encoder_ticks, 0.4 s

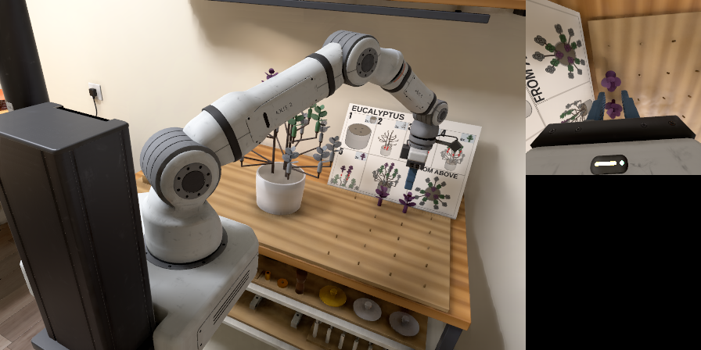R joints 32 60 60 0 60 -123, 659 -372 969, -1 0 -100, -100 -2 1, 29. Torso joints 613. Base. Camera -368 -353 1466, 80 36 -48, 44 -90 5
2409,2736,2729,2043,2729,652,29,613,0,0,2048

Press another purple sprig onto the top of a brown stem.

2415,2760,2699,2045,2728,655,29,613,0,0,2048
